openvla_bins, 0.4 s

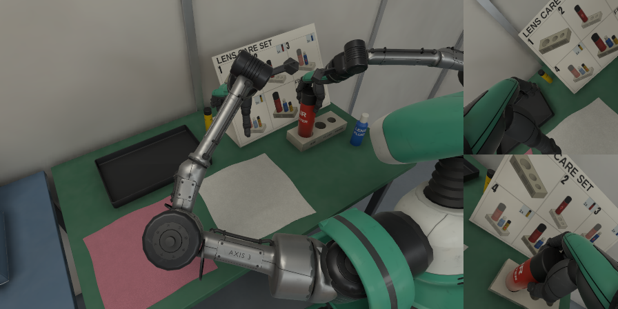R 237 -156 926, 2 70 71, -53 -59 60, 42, tips 15 16 125, 21 74 125, 4 73 126, -12 66 122, -27 68 109. L 15 -92 771, 3 70 71, 40 64 -65, 96, tips 15 12 123, 21 -106 124, 4 -106 125, -13 -107 122, -28 -104 102. Base. Camera 707, -3 -70 -71

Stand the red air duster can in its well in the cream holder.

128 133 134 128 128 128 72 128 128 128 128 128 128 128 128 128 128 128 128 128 128 128 128 128 128 128 128 128 255 128 128 128 128 128 128 128 128 128 128 128 128 128 128 128 128 128 128
